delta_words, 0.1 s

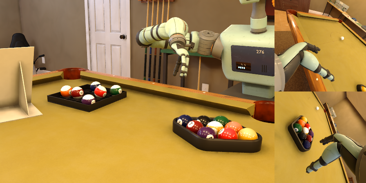R 152 207 983, -19 96 -20, 19 -17 -97, 81, tips 13 -11 103, 18 86 105, 3 90 106. L 797 106 825, -81 47 -35, -54 -35 76, 81, tips 13 10 103, 18 -89 104, 3 -89 105. Base. Camera 379, 0 27 96, 100 0 0

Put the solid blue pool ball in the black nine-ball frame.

R right 3 up 9 away 29 ccw 4 tipright 1t501500501i500503499m500500500 L right 0 tipaway 0 B500500500
